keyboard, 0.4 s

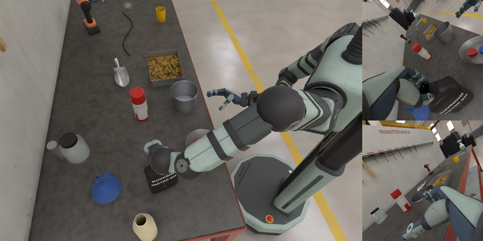R 143 783 678, -89 10 -44, -44 -1 90, 81, tips 13 -11 103, 18 88 105, 3 90 105, -10 91 102. L -77 692 349, 0 100 1, 46 1 -89, 26, tips 13 -19 104, 19 -57 105, 4 -58 106, -10 -52 102. Camera 910, -1 81 59, 100 1 0

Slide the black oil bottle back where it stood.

R> index -1 -1 0 middle 0 -1 0 ring 0 -1 0 L> f2 z2 thumb -2 25 8 index 1 -15 4 middle 0 -11 4
